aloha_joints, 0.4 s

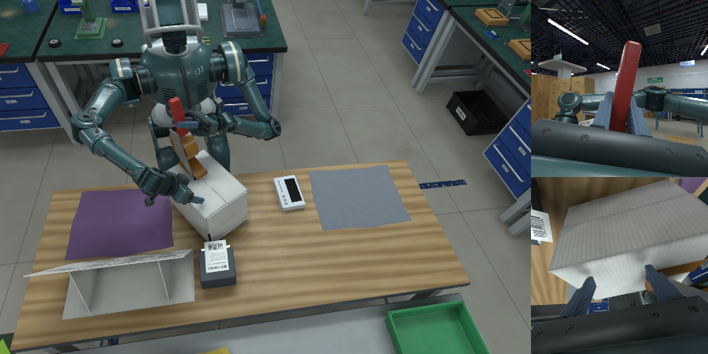R joints 103 26 -107 62 140 -81 -82, 541 -85 220, -23 52 -82, -92 -38 2, 80. L joints 40 20 -43 124 -113 13 -23, 395 -75 407, 25 -85 46, -91 -37 -19, 22. Torso joints 371. Base. Camera 1231 -137 1167, -56 26 -79, 36 93 5
[0.691, 0.341, -0.749, 2.164, -1.980, 0.235, -0.393, 0.20, 1.799, 0.448, -1.859, 1.085, 2.442, -1.415, -1.428, 0.72, 0.371, 0.000, 0.000, 0.000]

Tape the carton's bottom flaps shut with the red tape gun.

[0.676, 0.335, -0.745, 2.160, -1.982, 0.240, -0.382, 0.00, 1.774, 0.448, -1.856, 1.082, 2.428, -1.402, -1.442, 0.72, 0.370, 0.000, 0.000, 0.000]
